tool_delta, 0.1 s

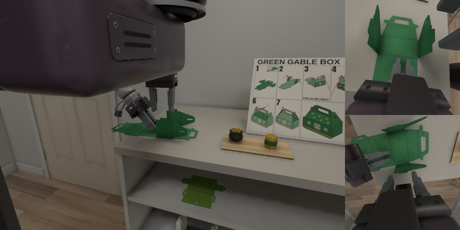R -37 176 633, 0 100 0, 95 0 -30, 50. L -75 270 698, 60 76 -23, -35 -1 -94, 14. Base. Camera 290, -1 30 95, 100 2 0

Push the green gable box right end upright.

R493501508500499500500 L500499500 B500500500
